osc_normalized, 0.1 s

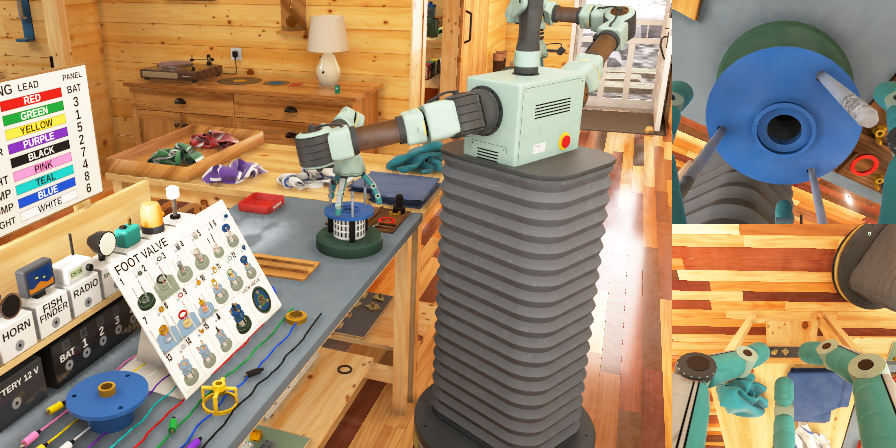R 372 -500 1170, 0 0 -100, 0 100 0, 30, tips 0 -23 146, 20 12 147, -20 12 147. L 392 288 916, 0 0 -100, 100 -1 0, 142, tips 0 86 144, 75 -43 144, -75 -43 144. Base. Camera -1099 1510 1601, 73 -58 -36, -62 -78 -1

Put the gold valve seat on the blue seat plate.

[0.000, 0.000, 0.000, 0.000, 0.000, 0.000, 0.58, 0.000, 0.000, 0.000, 0.000, 0.000, 0.000, 0.000, 0.000, 0.000, -0.006, 0.002, 0.092, 0.000, 0.000, 0.000, -0.90, 0.000, 0.000, 0.000, 0.000, 0.000, 0.000, 0.006, 0.002, 0.003, 0.000, 0.000, 0.000]
